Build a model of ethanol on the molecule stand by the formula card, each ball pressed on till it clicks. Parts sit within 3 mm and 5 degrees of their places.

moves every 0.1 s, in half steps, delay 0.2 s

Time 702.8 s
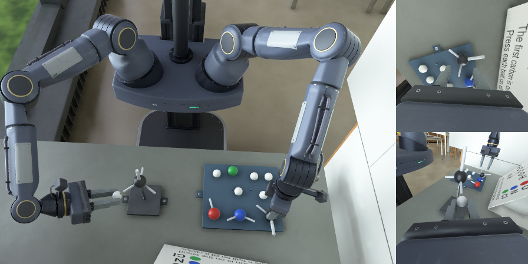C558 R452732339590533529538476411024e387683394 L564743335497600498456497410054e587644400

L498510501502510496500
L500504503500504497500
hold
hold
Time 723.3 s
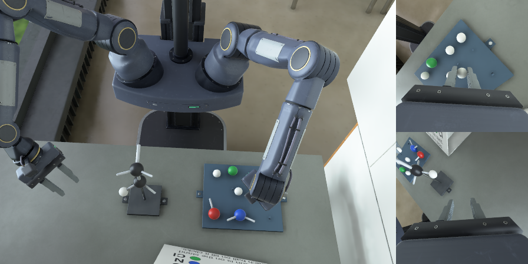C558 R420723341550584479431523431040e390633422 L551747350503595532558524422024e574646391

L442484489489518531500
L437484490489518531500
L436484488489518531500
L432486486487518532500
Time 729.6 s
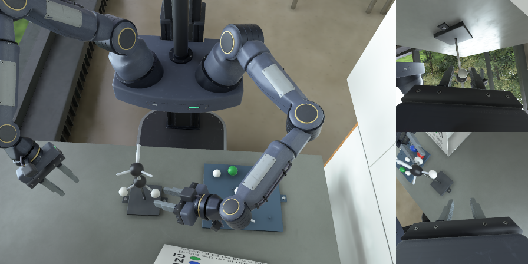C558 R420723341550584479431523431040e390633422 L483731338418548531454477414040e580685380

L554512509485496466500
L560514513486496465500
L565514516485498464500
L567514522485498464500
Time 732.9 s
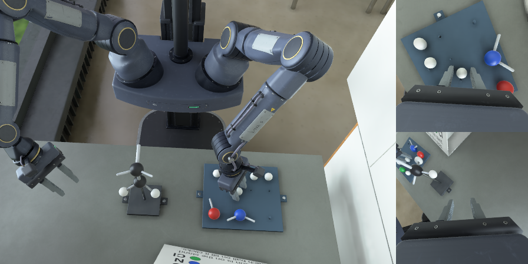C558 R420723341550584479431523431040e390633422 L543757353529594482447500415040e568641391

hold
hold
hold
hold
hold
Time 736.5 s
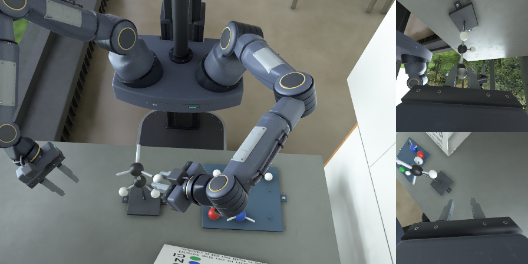C558 R420723341550584479431523431040e390633422 L481700338434563540448500415024e565661379

L487504512
L485506514
L485506514
L484506512
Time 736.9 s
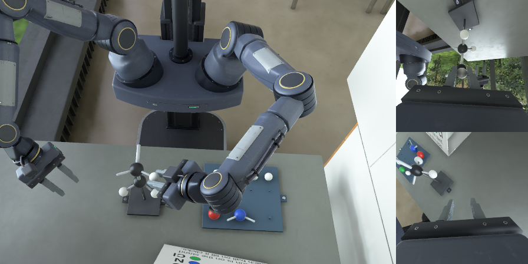C558 R420723341550584479431523431040e390633422 L478701340434563540448500415024e565661379

L481506514
L479508516
hold
hold
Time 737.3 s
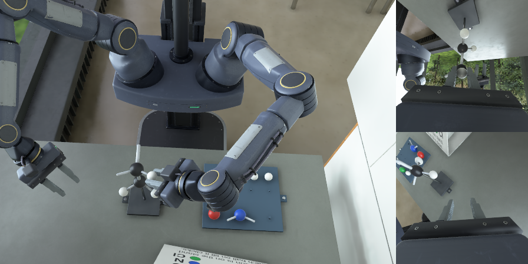C558 R420723341550584479432523431040e390633421 L478702340434563540448499414024e565660379

L496502505
L507496500
L509496498
hold
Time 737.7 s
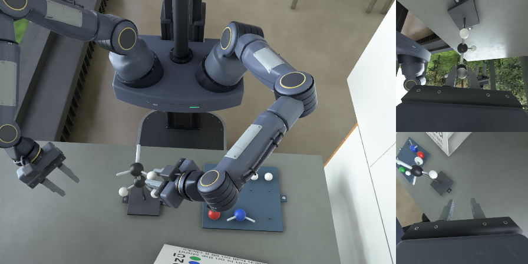C558 R420723341550584479431523431040e390633422 L478702340434563540448500415024e565661379

hold
L506496498500500500516
hold
hold
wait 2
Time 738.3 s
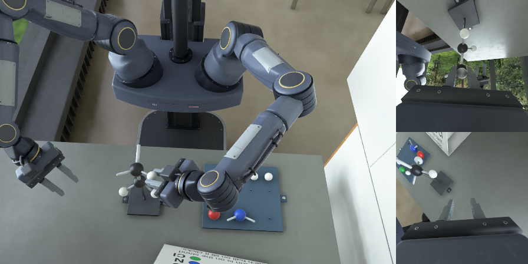C558 R419723341550584479431523431040e390633422 L478702340434563540448500415024e565661379

hold
hold
hold
L506496501499500496500
L513494498497498490500
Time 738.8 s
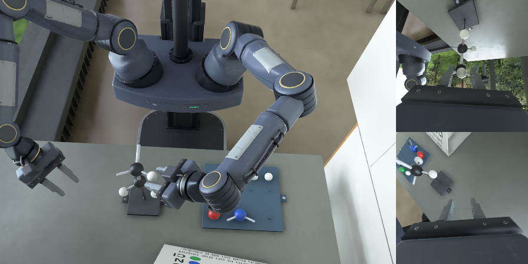C558 R420723341550584479431523431040e390633422 L478701340434563540448500415040e565661379

L525494496494496482500
L533498497492494473500e500472513
L541504501490492467500
L549512508488490464500
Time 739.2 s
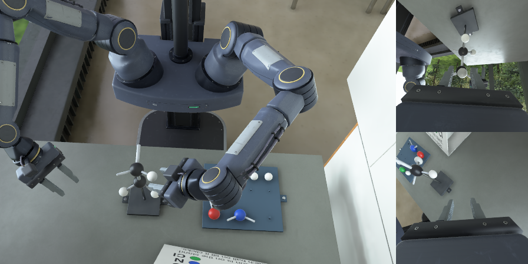C558 R420723341550584479431523431040e390633422 L483701339441573536450503413040e564656381

L556522515487490462500
L566530521488490461500
L572538526489490463500
L581542531489490463500
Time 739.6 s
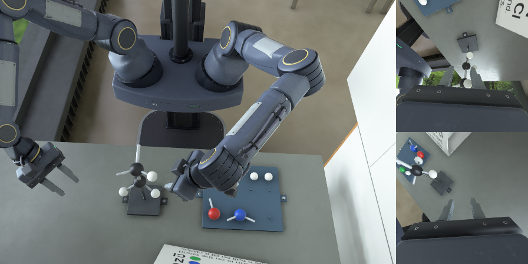C558 R420723341550584479431524431040e390633422 L494705341461589526458508409040e567646387

L585546536488490464500
L589550538488490464500
L594554542488490461500
L594556544488490461500
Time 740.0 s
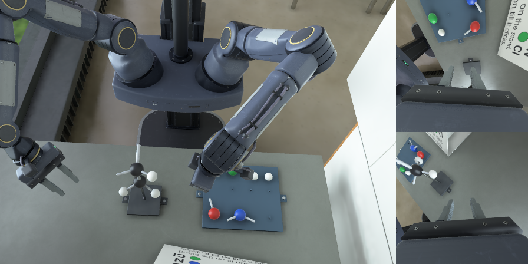C558 R420723341550584479431524431040e390633421 L512716348485598516468510406040e571637396

L590554542489492463500
L589554541489492463500e499484518
L583552540489490463500e494490509
L577550539489490463500e487494500
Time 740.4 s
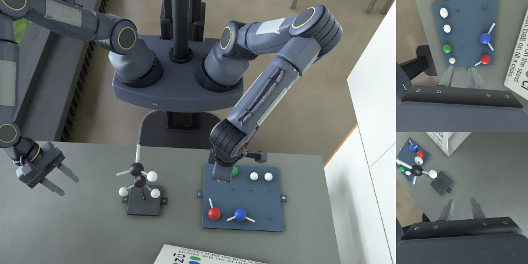C558 R420723341550584479431524431040e390633421 L531728357512599507478510403040e572631402

L568546534488490461500e477498490
L560544530488490461500
L551540524487490462500
L543538520488490464500
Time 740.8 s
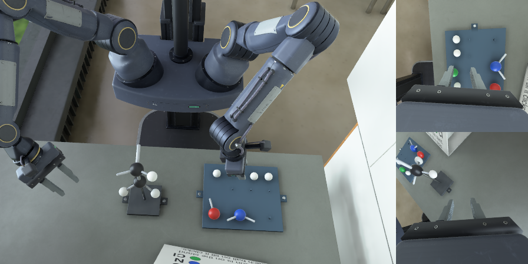C558 R420723341550584479431523431040e390633422 L546738364538592502488507401040e567631401

L531534514489492466500
L523530510491492469500
L515520506494494479500
L509514506496498488500
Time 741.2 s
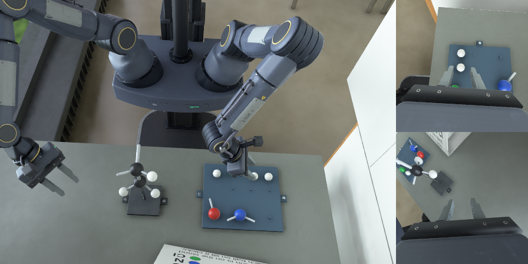C558 R420723341550584479431523431040e390633422 L553746367560580498495501400040e558636392

L505506504
hold
hold
hold
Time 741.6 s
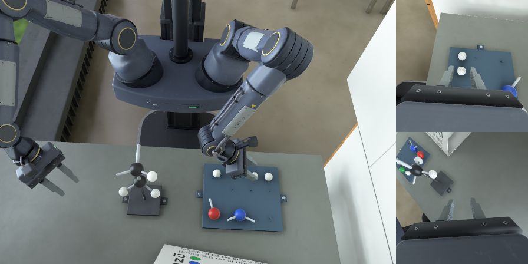C558 R420723341550584479431523431040e390633422 L554748368564577497496500400040e555638390

L504510502
L508522501500498500500
L513532500
L514536499
L511530502
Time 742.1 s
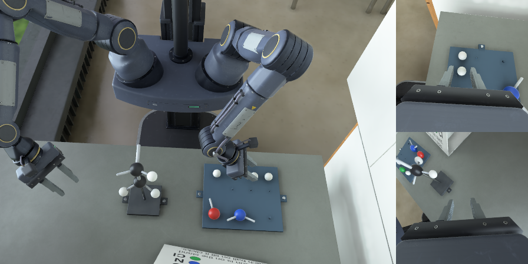C558 R420723341550584479431523431040e390633422 L555751368564577498497500400040e555641388

L506518501
L504506502
hold
hold
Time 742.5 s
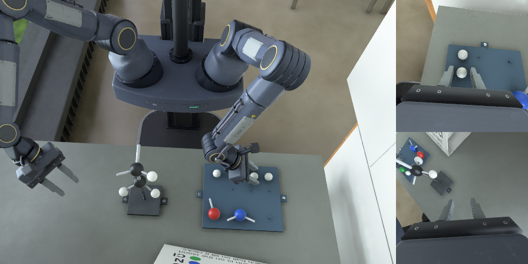C558 R420723341550584479431523431040e390633422 L557757368564577498497500400040e555644385

L501498502500500500460
hold
hold
hold
hold
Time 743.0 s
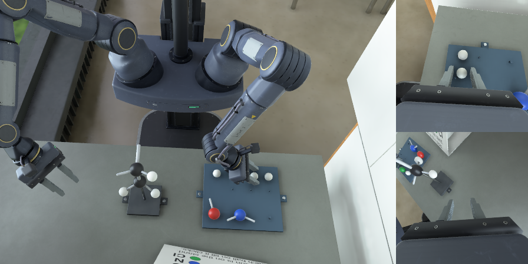C558 R420723341550584479431523431040e390633422 L557756368564577498497500400031e555644385

hold
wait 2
L500494500497500502500
L498488501492498506500
L494482499484494512500
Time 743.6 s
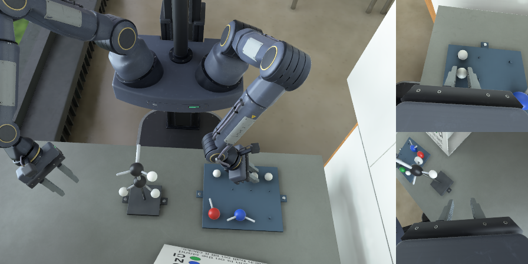C558 R420723341550584479431523431040e390633422 L557756368564577497497499400024e555643386

L492476499476490515500e525472526
L485474496472488519500
L478474494469486519500
L468476494469486519500
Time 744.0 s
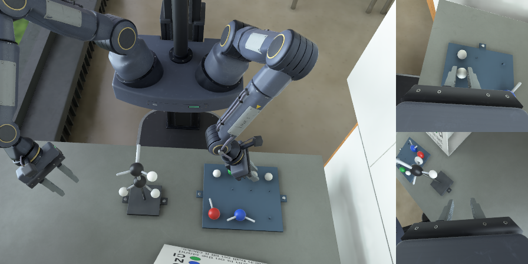C558 R420723341550584479431523431040e390633422 L555752367556582489504484401024e560637391

L458476494470488520500
L448476494468488521500
L439478496468486521500
L428478497468486521500
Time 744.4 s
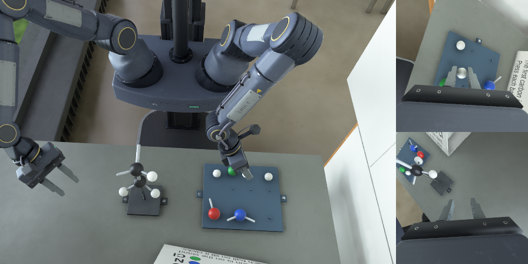C558 R420723341550584479431523431040e390633421 L547747365546585474517463409024e559631397

L422480496469488519500
L415480497467488520500
L409480499468486521500
L404480502468486521500
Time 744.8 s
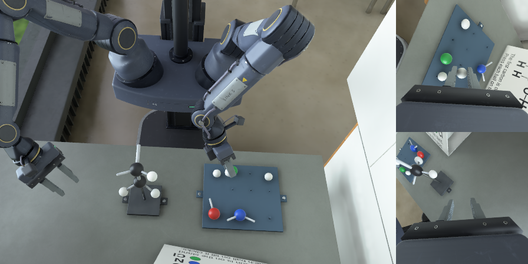C558 R420723341550584479431523431040e390633421 L530742364537583458532446422024e552629397

L402482504467486520500e435514484
L401482505467486520500
L402484504468488521500
L404484505468488521500
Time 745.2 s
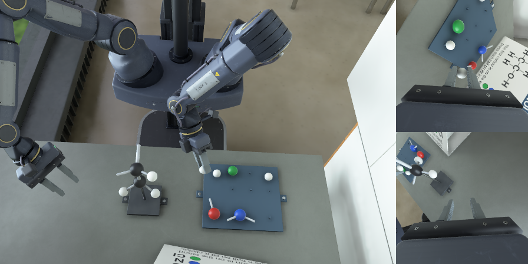C558 R420723341550584479431523431040e390633422 L509739364530576443548436440024e538631394

L408484507468486521500
L416486508467486520500
L420488510467488520500
L430488507467488520500
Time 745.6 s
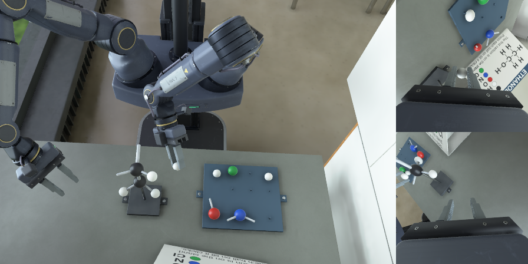C558 R420723341550584479431523431040e390633422 L489736365526565429563433461024e520635394

L439488506468488521500e430530510
L449490506468488521500e436532511
L456492505468486521500
L467492503467486520500
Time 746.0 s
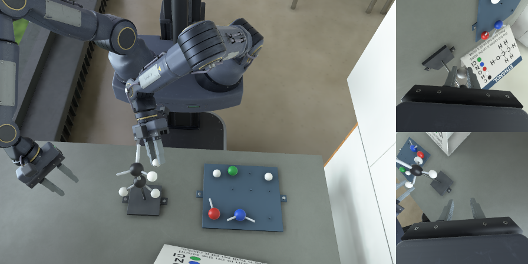C558 R420723341550584479431523431040e390633421 L475733366525551417575436483024e504641397

L474492499469488519500
L485492496470490517500
L491492494473490518500
L495494494480492513500
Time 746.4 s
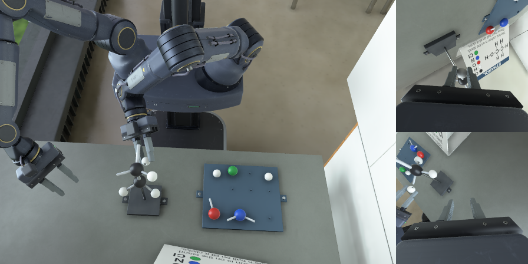C558 R420723341550584479431523431040e390633421 L469732366527534410584446504024e493647400

L499496496488496507500
L502498499495498504500
hold
hold
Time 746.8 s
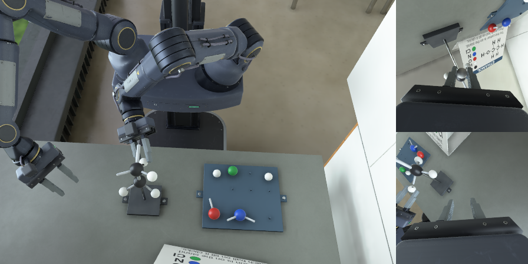C558 R420723341550584479431523431040e390633421 L468731365528527408587453513024e490650401

hold
hold
hold
L503498500
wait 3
L502498496
L503496490
L504494485
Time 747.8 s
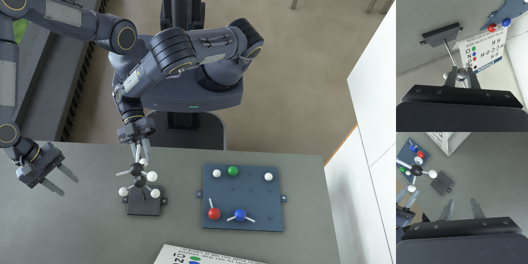C558 R420723341550584479431524431040e390633421 L468731364529527408587453513024e490650401

L502492483
L501492484
L501492482
L501492482
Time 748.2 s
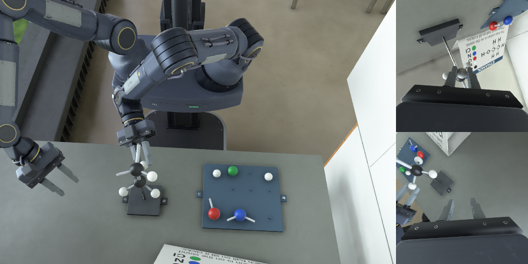C558 R420723341550584479431523431040e390633421 L468730361529527408587453513024e492649400

L501490482
L500490480
L501492482496500501500
hold
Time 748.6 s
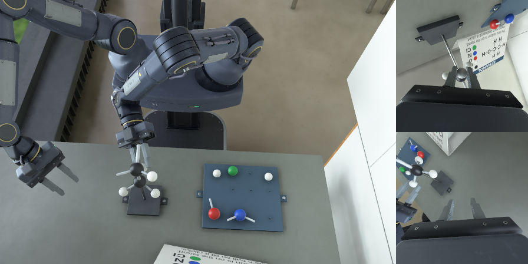C558 R420723342550584479431523431040e390633421 L468730359529528409587452513024e493648400

hold
L502496496
L503500508
L503500510e496508498
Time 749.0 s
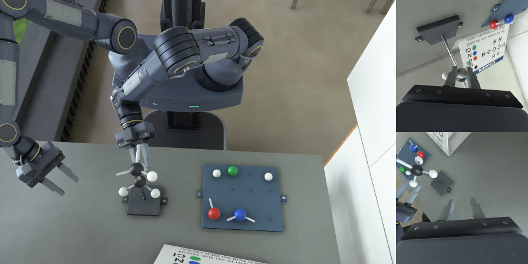C558 R420723342550584479431523431040e390633421 L468730359529528409587452513024e493648400

hold
R502496503500500500500
hold
L502502509500498500516
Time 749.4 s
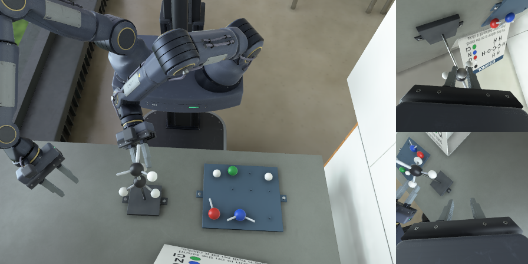C558 R420723341550584479431524431040e390633421 L468730359529526408587453514024e492649399

hold
hold
hold
hold
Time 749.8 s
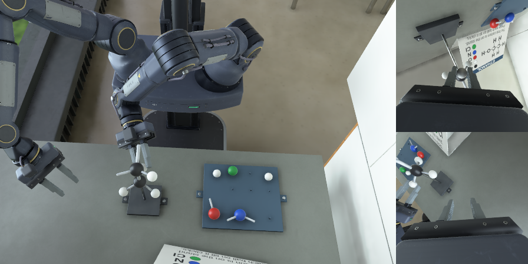C558 R420723341550584479432524431040e390633421 L468730360529526408587452514037e492649400

hold
R510496513497498500500 L502496509504500502500
R522494529493496500500 L503492518509500506500
R542492549491494502500 L512484526517496510500
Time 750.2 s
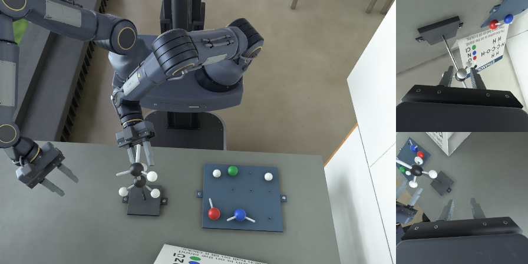C558 R420723341550584479432524431040e390633422 L468730360529527408587453514040e492649400

R560490563491494502500 L522476529526494511500
R577494569491494502500 L544464525531494514500
R587496569493494500500 L564456515532494516500
R593500563494494499500 L583454500531494514500
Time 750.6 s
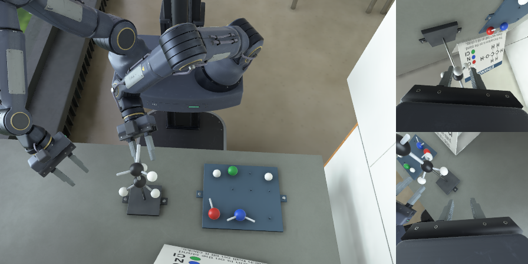C558 R429722352551583476434519427040e393626431 L471726366529542414590457509040e504639399

R596502558494496499500 L594456492527494512500
R599506555494496499500 L602456486524494512500e648446521
R601506551496496501500 L604460484522496509500
R603510547496496501500 L606466480520496507500
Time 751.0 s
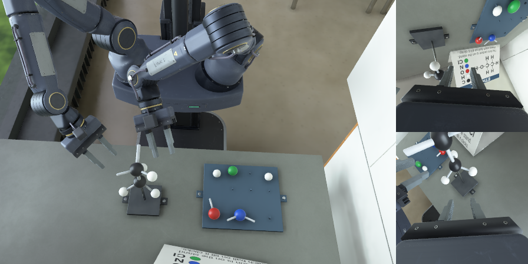C558 R449722365552581473437515424040e398621435 L489717365527562426594465505040e533625401

R603512543494496499500 L606470480519496508500
R605514539494496499500 L606472480517496510500
R607516535496496501500 L607472479517496510500
R606520528496496501500 L607476479518496507500
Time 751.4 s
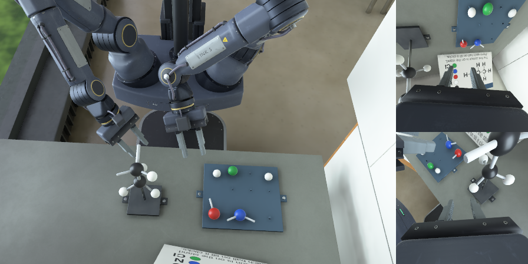C558 R470725375552580472439512422040e405619428 L511710361524574437596471503040e559617415

R607522522494498499500 L607478479518496507500
R605526513494496499500 L606480480519496508500
R608530506493496500500 L608480481519496508500
R602536493493496500500e611522441 L607484482519496508500
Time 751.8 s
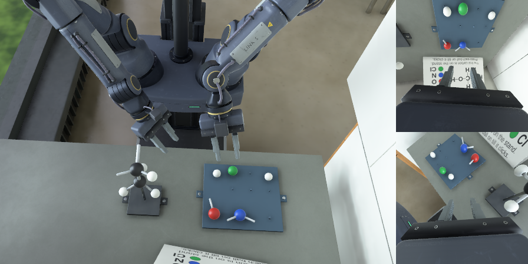C558 R493729380553580470441509420040e424619415 L534705356521583448597476502040e571614433

R598542484493494500500e608534444 L608486484522496509500
R582546473492494499500 L604490489526496511500
R565546466492496499500 L597494492527496512500
R544542469493496500500 L580498497530496513500
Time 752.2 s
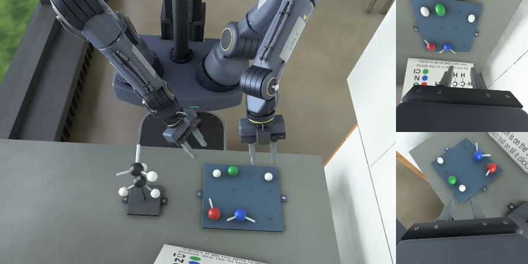C558 R515738378553579469444505417040e446626403 L557702353516591462599483502040e575614439

R528534474493496500500 L561500501530496513500
R514524482 L538500504523496510500
R506514491 L519500506516498508500e519516478
R500504497
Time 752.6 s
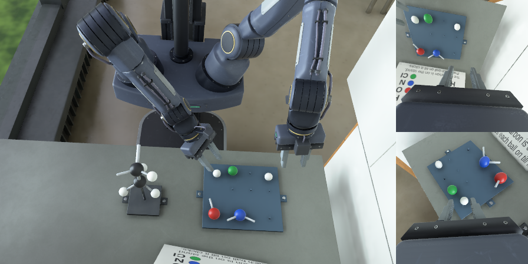C558 R524747371554577466446500416040e453634396 L573702352507598483600493503040e579617434

hold
L498498501
hold
L498498501502498499500
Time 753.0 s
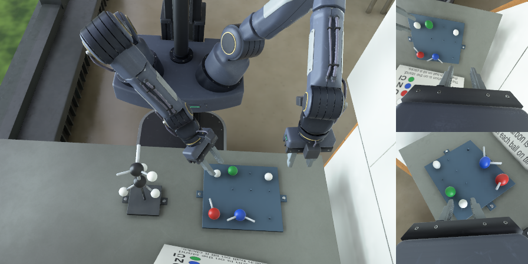C558 R524748370554577466446500416040e453635395 L575702352505599488600496503040e580618433

L498498501
R497498502 L498498501500500500500
R494498502
hold
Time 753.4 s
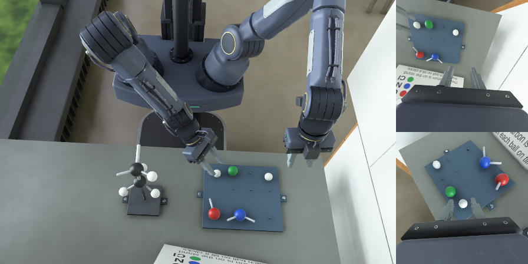C558 R524748370554577466446500416040e453635395 L575702352505599488600495504040e580618433

hold
hold
R503510500
R506520498
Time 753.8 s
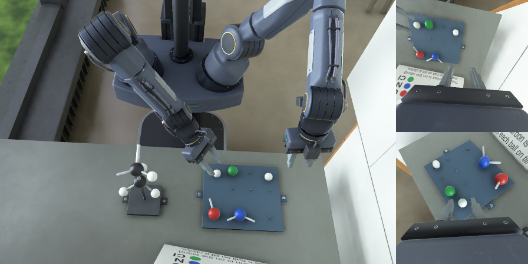C558 R524748370554577466446500416040e453635395 L575702352505599488600495503040e580618433

R508530497
R509534496
R506528495
R503516498
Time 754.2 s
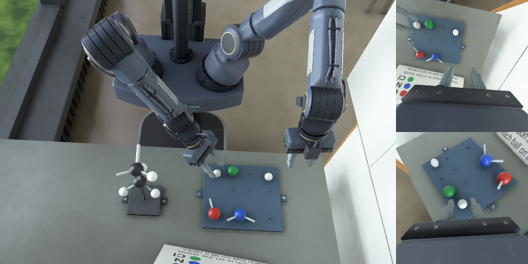C558 R525753370554577466446500416040e455641391 L575702352505599488600495503040e580618433

hold
hold
R498498501500498500460
hold
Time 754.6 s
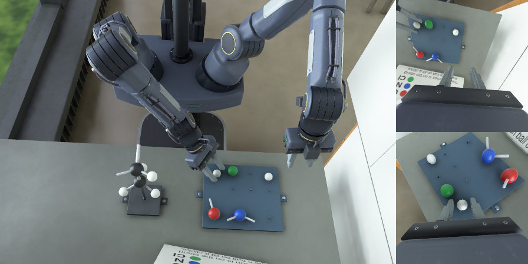C558 R526757369554577466446500416040e456643390 L575702352505599488600495503040e580618433

hold
hold
hold
hold
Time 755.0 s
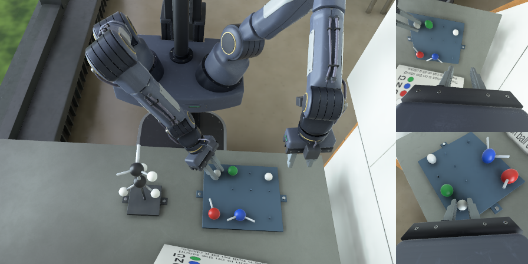C558 R526757369554577467447500415025e456643390 L575702352505599488600495503040e580618433

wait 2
R498488504500502497500 L487506500500500500512
R496474505504504495500 L472516496503500500500
R489452508511508492500 L450532490506498501500
R482432513518512487500 L434544485507498502500
R476412515520514483500 L424550482
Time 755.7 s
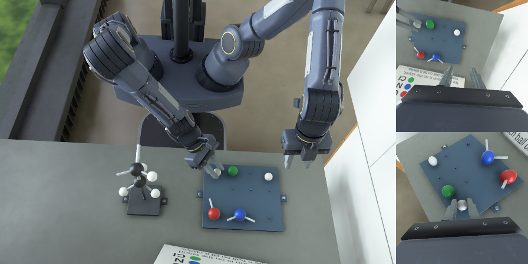C558 R526753369556576467445504416025e451640391 L571705351505599490600496504052e580620428

R468400517521514482500 L419554479502500503500
R460398513520514483500 L418554477504500502500
R454400509518512484500 L416554476
R448402504518512484500 L415554474501500502500
